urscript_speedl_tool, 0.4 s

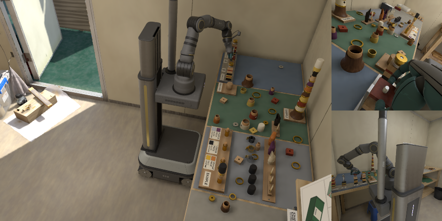R 457 1201 1726, 35 94 -3, -24 6 -97, 20, tips 14 17 91, 14 60 92, 6 38 53. Base. Camera 1318, 0 70 71, 100 -1 0

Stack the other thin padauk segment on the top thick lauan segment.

speedl(in_tool([-0.009, -0.001, 0.022, 0.01, 0.00, -0.05]), a=5)
rq_move(239)
set_thumb([0.000, -0.005, 0.000])
set_index([0.000, 0.005, 0.002])
set_middle([0.000, 0.002, -0.004])
set_base([0.000, 0.000, 0.000])
